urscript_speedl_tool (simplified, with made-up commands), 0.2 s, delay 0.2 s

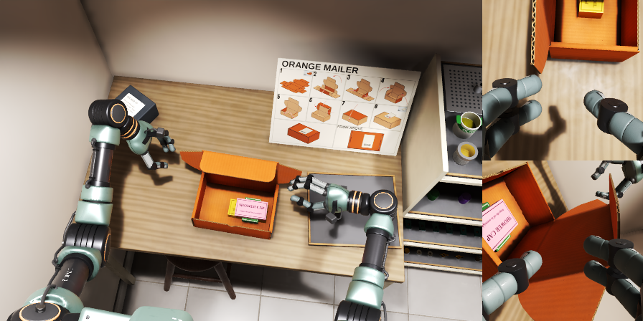R 144 1202 463, -92 27 27, -15 -91 38, 34, tips 0 -26 145, 12 25 147, -12 25 147. L -216 1186 566, 47 88 -7, -17 1 -99, 34, tips 0 26 145, 12 -25 147, -12 -25 147. Base. Camera 1398, 0 91 42, 100 0 0

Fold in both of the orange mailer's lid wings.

right: speedl(in_tool([-0.015, 0.006, -0.054, 0.77, -0.39, 1.33]), a=5)
right: rq_move(186)
right: set_thumb([0.000, 0.000, 0.000])
right: set_index([0.000, 0.000, 0.000])
right: set_middle([0.000, 0.000, 0.000])
left: speedl(in_tool([0.014, -0.013, 0.009, -0.01, -0.02, 0.00]), a=5)
left: rq_move(186)
left: set_thumb([0.000, 0.000, 0.000])
left: set_index([0.000, 0.000, 0.000])
left: set_middle([0.000, 0.000, 0.000])
set_base([0.000, 0.000, 0.00])
